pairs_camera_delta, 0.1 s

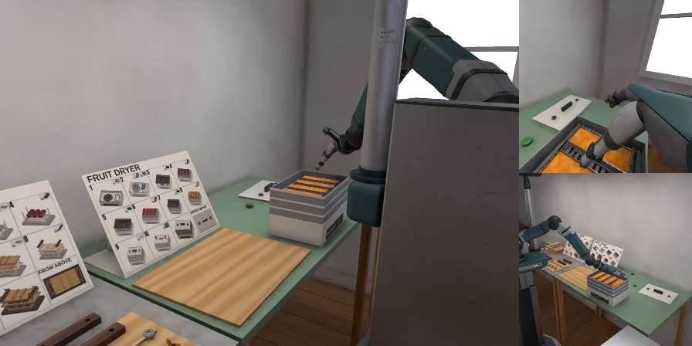R 233 -45 1409, -54 63 56, 39 -40 83, 96, tips 15 -12 123, 24 106 124, 7 106 126. Base. Camera 548, 2 -97 -26

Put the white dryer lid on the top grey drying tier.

position x=+0 y=+0 z=+0 thumb thumb_x=+0 thumb_y=+0 thumb_z=+0 index index_x=+0 index_y=+0 index_z=+0 middle middle_x=+0 middle_y=+0 middle_z=+0 | base forward=+10 left=+0 turn_left=+0.8
